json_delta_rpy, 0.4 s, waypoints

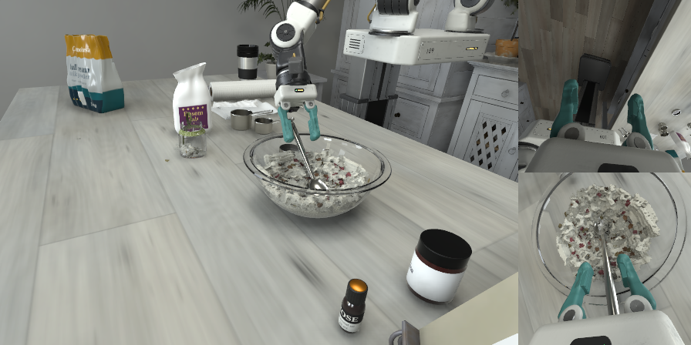R 344 -676 104, 61 -14 -78, -23 -97 0, 35. L 462 -38 324, 0 0 -100, 0 -100 0, 72. Camera 819 -1018 319, -78 42 -46, 46 89 3

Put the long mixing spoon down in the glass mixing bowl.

{"right": {"position": {"x": -30.1, "y": 6.6, "z": 64.0}, "rotation": {"roll": 0.0, "pitch": 0.1, "yaw": -0.1}, "grip": 1.00}, "left": {"position": {"x": -0.1, "y": 0.1, "z": 0.1}, "rotation": {"roll": -0.1, "pitch": -0.1, "yaw": 0.0}}}
